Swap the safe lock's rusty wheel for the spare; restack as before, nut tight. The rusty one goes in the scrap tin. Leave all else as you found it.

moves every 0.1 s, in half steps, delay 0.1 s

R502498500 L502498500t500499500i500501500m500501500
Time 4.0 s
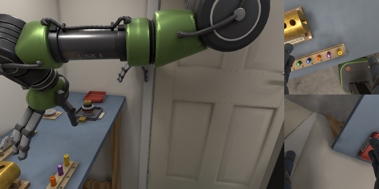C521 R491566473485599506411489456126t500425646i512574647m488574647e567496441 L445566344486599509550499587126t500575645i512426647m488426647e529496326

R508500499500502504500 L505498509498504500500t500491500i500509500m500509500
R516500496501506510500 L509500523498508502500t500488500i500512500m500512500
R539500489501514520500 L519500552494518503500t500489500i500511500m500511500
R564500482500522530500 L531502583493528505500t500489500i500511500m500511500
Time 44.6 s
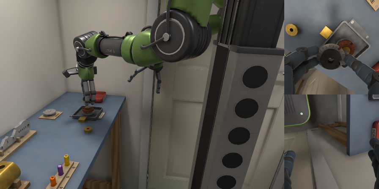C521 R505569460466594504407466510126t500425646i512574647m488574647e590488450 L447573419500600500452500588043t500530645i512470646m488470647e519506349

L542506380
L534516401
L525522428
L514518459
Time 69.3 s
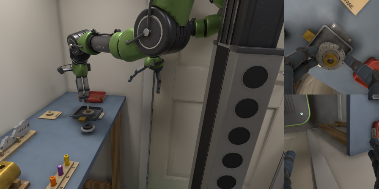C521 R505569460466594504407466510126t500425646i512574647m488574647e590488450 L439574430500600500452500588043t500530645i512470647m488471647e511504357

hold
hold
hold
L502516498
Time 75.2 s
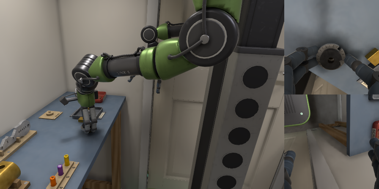C521 R505569459466594504407466510126t500425646i512574647m488574647e590488450 L452589396500600500453500588043t500530645i512470647m488471646e532505341

L489424545i500508498
L485428571
L479442592
L473458606
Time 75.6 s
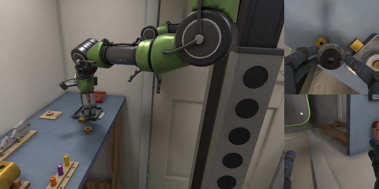C521 R505569459466594504407466510126t500425646i512574647m488574647e590488450 L450578404500600500453500588043t500530645i512470647m488471647e530505342

L473472610
L473484610
L478494598
L484504577
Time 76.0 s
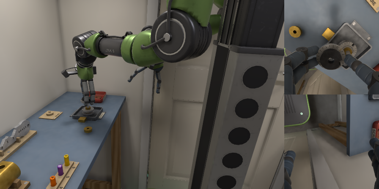C521 R505569460466594504407466510126t500425646i512574647m488574647e590488450 L445573422500600499453501588043t500530645i512470647m488471647e519506349

L491506549
L495504526
L499500510502498500500
hold
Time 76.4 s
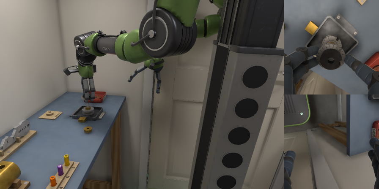C521 R505569460466594504407466510126t500425646i512574647m488574647e590488450 L444574430500600500453500588043t500530645i512470647m488471647e513505356

hold
hold
L500516498
L500534498
L500544498
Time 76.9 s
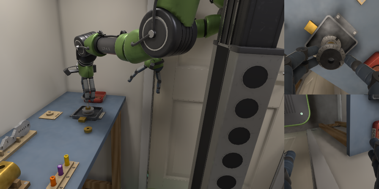C521 R505569460466594504407466510126t500425646i512574647m488574647e590488450 L444575431500600500452500588043t500530645i512470647m488471647e513505356

L500542498
L500538498
L500534498
L502522498
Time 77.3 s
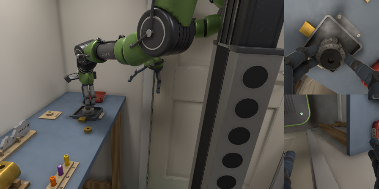C521 R505569460466594504407466510126t500425646i512574647m488574647e590488450 L443582430500600500452500588043t500530645i512470647m488471647e512504357

L502512498
hold
hold
hold
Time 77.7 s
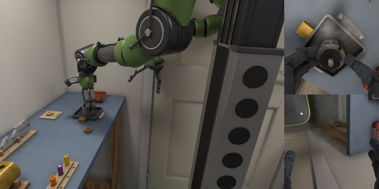C521 R505569460466594504407466510126t500425646i512574647m488574647e590488450 L443585430500600500452500588043t500530645i512470647m488471647e511504357

Lt500494499i500506499m500505499
L500496498t500498500i500502500m500502500
Lt500501500i500499500m500499500
L500494500t500502500i500498500m500498500
L502484500t500503500i500497500m500496500
L502474500t500504500i500496500m500496500
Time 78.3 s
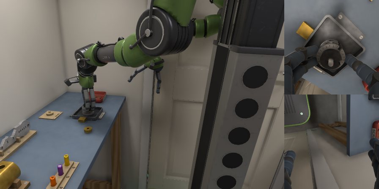C521 R505569460466594504407466510126t500425646i512574647m488574647e590488450 L443585430500600500452500588047t500532645i512468647m488469647e511504357

L502460498t500505500i500495500m500495500
L503450494m500496500
L507446469t500503500
L514452439
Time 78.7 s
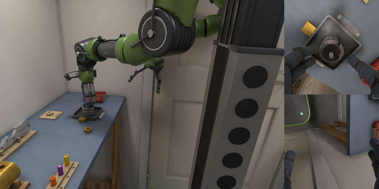C521 R505569460466594504407466510126t500425646i512574647m488574647e590488450 L444578430500600500452500588056t500537645i512464647m488464647e513505356

L523468410
L527486392
L530506386
L530522386
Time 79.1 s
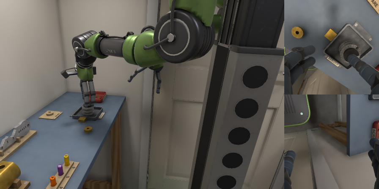C521 R505569460466594504407466510126t500425646i512574647m488574647e590488450 L447573415500600500452500588057t500538645i512463647m488464647e521506348

L526540398
L523554414
L516558439
L510552463
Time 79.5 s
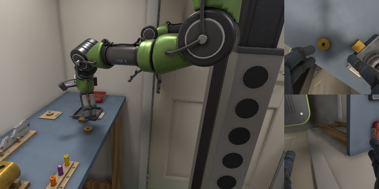C521 R505569459466594504407466510126t500425646i512574647m488574647e590488450 L451580399500600501452500588058t500538645i512463647m488464647e531505341

L504534482
hold
hold
hold
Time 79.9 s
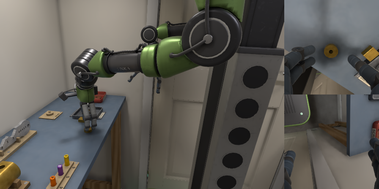C521 R505569459466594504407466510126t500425646i512574647m488574647e590488450 L452586396500600500452500588058t500538645i512463647m488464647e533505341

hold
L502514500t500495500i500505500m500505500
L502528502
L502536502t500495500i500505500m500505500
L500534500t500495500i500505500m500505500
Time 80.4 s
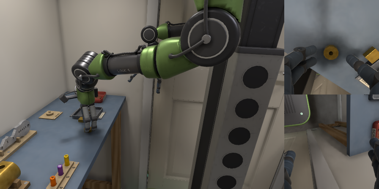C521 R505569459466594504407466510126t500425646i512574647m488574647e590488450 L452589396500600500452500588050t500534645i512467647m488467647e532505341

L500524500t500498500i500502500m500502500
Lt500495499i500504499m500504499
Lt500499500i500502500m500502500
Lt500496499i500504499m500504499
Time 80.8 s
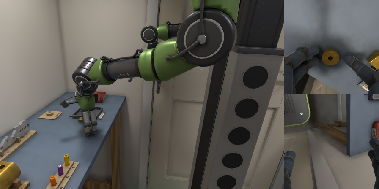C521 R505569459466594504407466510126t500425646i512574647m488574647e590488450 L452592396500600500452500588042t500530645i512471647m488471646e531505342

Lt500499500i500501500m500501500
Lt500500501
Lt500494501i500507501m500507501
Lt500489500i500511500m500511500
Lt500494500i500505500m500505500
Lt500492498i500506498m500506498
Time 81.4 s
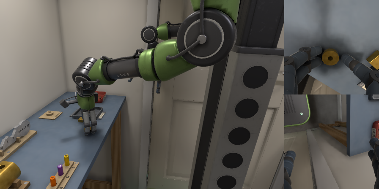C521 R505569459466594504407466510126t500425646i512574647m488574647e590488450 L452592396500600500452500588030t500524646i512477647m488477647e531505342

Lt500488496i500509497m500509497
Lt500483493i500513495m500513495
L500492500t500485494m500512496
L500478500i500513496m500513496
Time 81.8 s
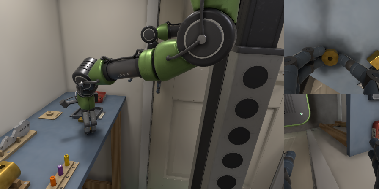C521 R505569459466594504407466510126t500425646i512574647m488574647e590488450 L452592396500600500452500588021t500518644i512481646m488481646e531505342

L499456506
L496432520
L490422543
L483424569500498500500
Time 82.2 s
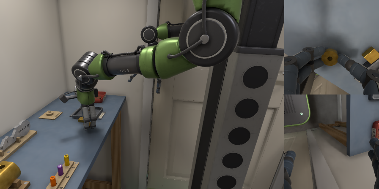C521 R505569459466594504407466510126t500425646i512574647m488574647e590488450 L452585398500600500452500588020t500518644i512481646m488481646e532505341

L477436590500496500500
L473452604
L473468610500496500500
L473482612500494500500
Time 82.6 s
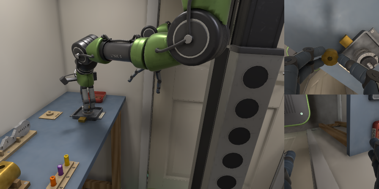C521 R505569459466594504407466510126t500425646i512574647m488574647e590488450 L448575410500600500451500587020t500518644i512481646m488481646e525506344

L476494600
L482502579
L489506551
hold
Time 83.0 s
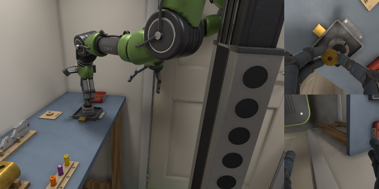C521 R505569460466594504407466510126t500425646i512574647m488574647e590488450 L444574428500600500448500586020t500518644i512481646m488481646e514505355

L499502508
hold
hold
L500512500
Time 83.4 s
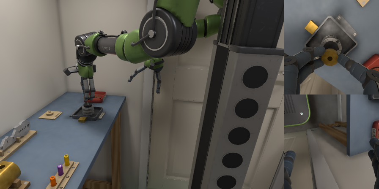C521 R505569460466594504407466510126t500425646i512574647m488574647e590488450 L443575431500600500448500586020t500518644i512481646m488481646e513505356

L500524500
L500528500
L500522500
L502514498500498500500
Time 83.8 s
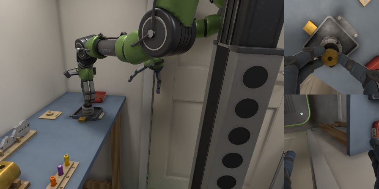C521 R505569460466594504407466510126t500425646i512574647m488574647e590488450 L443578431500600500448500586020t500518644i512481646m488481646e513505356

hold
hold
hold
L500498500500512500500
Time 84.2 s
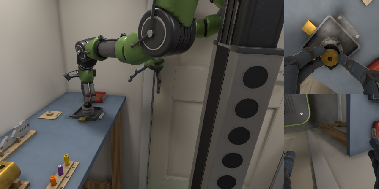C521 R505569460466594504407466510126t500425646i512574647m488574647e590488450 L443579431500600500448500585020t500518644i512481646m488481646e512505357

L502496498500528500500
L502498498500560500500
L502498498500590500500
L502498500502616500500
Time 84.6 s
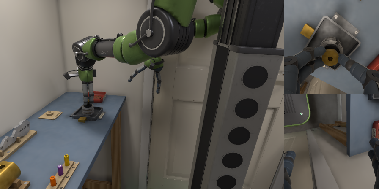C521 R505569460466594504407466510126t500425646i512574647m488574647e590488450 L443579430500600499473501596020t500519644i512481646m488482646e510504358

L502498500502632500500
L502498500502640498500
L502498500502644498500
L502498500502646498500
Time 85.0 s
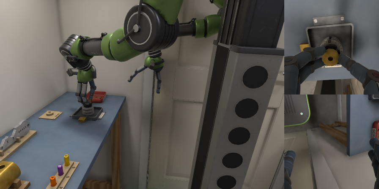C521 R505569460466594504407466510126t500425646i512574647m488574647e590488450 L444579430499600499539502592020t500519644i512481646m488482646e504503362

L502498500502646498500
L502498498500646498500
L502496498498644498500
L502496498498644498500
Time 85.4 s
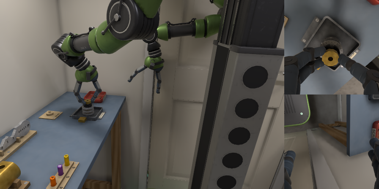C521 R505569459466594504407466510126t500425646i512574647m488574647e590488450 L444579430498600500594501533020t500519644i512482646m488482646e493497371

L502498498498644498500
L502498498498646498500
L502496498498646500500
L502496498498646500500
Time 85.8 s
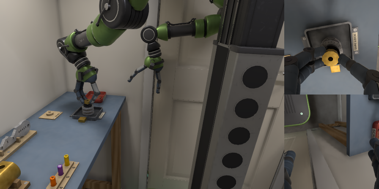C521 R505569460466594504407466510126t500425646i512574647m488574647e590488450 L444579430499600501588501453020t500519644i512482646m488482646e486491381

L500498498498644500500
L500498500496644502500
L500498500498646502500
L500498500498646502500
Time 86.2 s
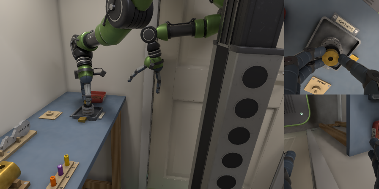C521 R505569460466594504407466510126t500425646i512574647m488574647e590488450 L444579430500600501526501403020t500519644i512482646m488482646e490491385

L500498500498646502500
L500498500498646504500
L500498500500646504500
L500498500500646504500
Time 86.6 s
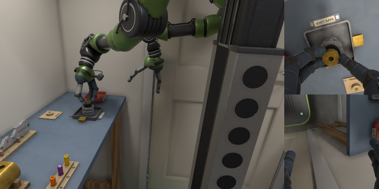C521 R505569460466594504407466510126t500425646i512574647m488574647e590488450 L443579430502600501446501416020t500519644i512482646m488483646e499497379

L500498500500646504500
L502498500502646504500
L502498500502646502500
L502498500502638504500
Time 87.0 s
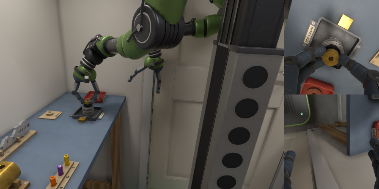C521 R505569460466594504407466510126t500425646i512574647m488574647e590488450 L443579430502600499400502494020t500520644i512482646m488483646e510503364

L500498500502630504500
L500496502504602504500
L500496500504562504500
hold
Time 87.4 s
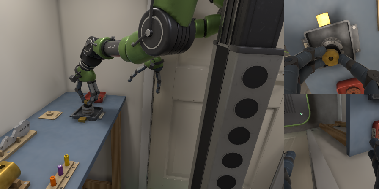C521 R505569460466594504407466510126t500425646i512574647m488574647e590488450 L443579430501600499414501550020t500519644i512482646m488483646e513504358

hold
hold
hold
L500498500500496500500t500488496i500508497m500509497
L500498500500484500500t500496499i500503499m500503499
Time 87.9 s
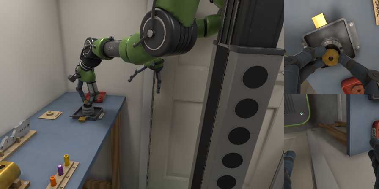C521 R505569460466594504407466510126t500425646i512574647m488574647e590488450 L443579430500600500417500556020t500519644i512482646m488483646e513505357

L500498498500450498500t500501500i500499500m500499500
L502498498500416500500t500502500i500498500m500498500
L500498498500386500500t500503500i500497500m500497500
L500498498500370502500t500503500i500497500
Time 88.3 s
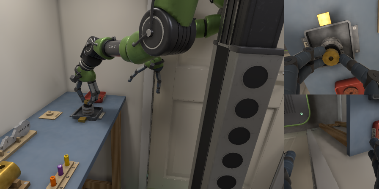C521 R505569460466594504407466510126t500425646i512574647m488574647e590488450 L443579430501600500407501536024t500522645i512481646m488481646e513504359

L500498498500360502500m500498500
L500498498500356502500i500498500m500498500
L500498498498354502500i500498500m500497500
L502498498498356502500t500501500i500498500
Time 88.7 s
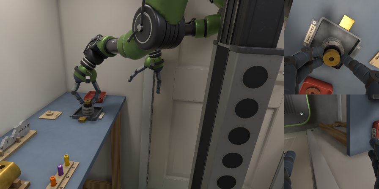C521 R505569460466594504407466510126t500425646i512574647m488574647e590488450 L444579430501600501408501461030t500524645i512478646m488478646e507502368

L502498498498356500500
L502498498498356500500
L502496498498356500500
L502496498498356498500
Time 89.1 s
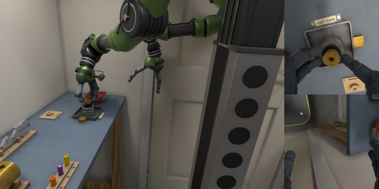C521 R505569460466594504407466510126t500425646i512574647m488574647e590488450 L444579430500600501467501406033t500525645i512476646m488476646e498496380

L504496498498356498500
L502498498500356498500
L502498498500356498500
L502498496500356498500
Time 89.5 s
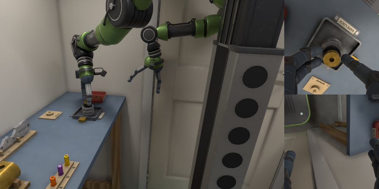C521 R505569460466594504407466510126t500425646i512574647m488574647e590488450 L444579430499600501557501418033t500525645i512476646m488476646e487490385

L502496498500356498500
L502498498500356498500
L502498498500356498500
L502498500500356498500
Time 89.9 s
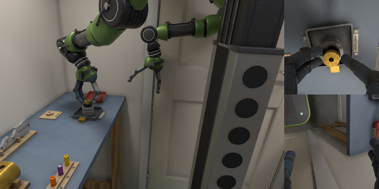C521 R505569460466594504407466510126t500425646i512574647m488574647e590488450 L444579430499600500599501486033t500525645i512476646m488476646e487493378

L502498500500356498500
L502498500500356498500
L502498498502356500500
L502498498502356500500
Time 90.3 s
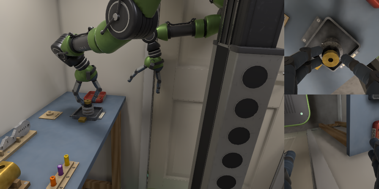C521 R505569460466594504407466510126t500425646i512574647m488574647e590488450 L443579431500600499583501556033t500525645i512476646m488476646e493498370

L502498498502358500500
L502498498502358500500
L502498498502364502500
L500498498502372502500
